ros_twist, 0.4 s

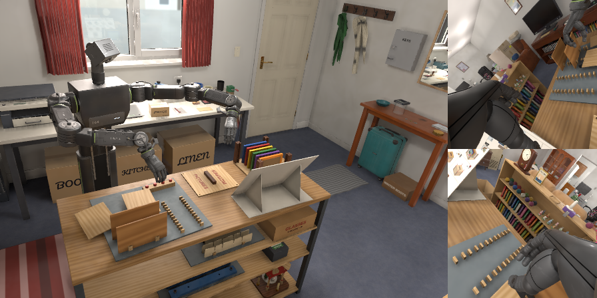R 598 52 201, -5 14 -99, 99 17 -2, 24, tips 13 21 105, 18 58 106, 3 57 105, -11 58 102, -23 60 92. L 623 425 316, 15 -15 -98, -69 69 -21, 81, tips 13 10 103, 18 -89 104, 3 -90 105, -11 -90 102, -24 -88 86. Base. Camera 1715 -583 1079, -65 59 -48, 63 77 9

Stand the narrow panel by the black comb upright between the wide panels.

right_twist: {linear: {x: -0.033, y: -0.070, z: -0.010}, angular: {x: 0.01, y: 0.05, z: 0.70}}
right_gripper: {position: 0.024}
right_thumb: {thumb_x: 0.000, thumb_y: 0.000, thumb_z: 0.000}
right_index: {index_x: 0.000, index_y: 0.000, index_z: 0.000}
right_middle: {middle_x: 0.000, middle_y: 0.000, middle_z: 0.000}
right_ring: {ring_x: 0.000, ring_y: 0.000, ring_z: 0.000}
right_little: {little_x: 0.000, little_y: 0.000, little_z: 0.000}
left_twist: {linear: {x: 0.000, y: 0.000, z: 0.000}, angular: {x: 0.00, y: 0.00, z: 0.00}}
left_gripper: {position: 0.081}
left_thumb: {thumb_x: 0.000, thumb_y: 0.000, thumb_z: 0.000}
left_index: {index_x: 0.000, index_y: 0.000, index_z: 0.000}
left_middle: {middle_x: 0.000, middle_y: 0.000, middle_z: 0.000}
left_ring: {ring_x: 0.000, ring_y: 0.000, ring_z: 0.000}
left_little: {little_x: 0.000, little_y: 0.000, little_z: 0.000}
cmd_vel: {linear: {x: 0.000, y: 0.000}, angular: {z: 0.000}}
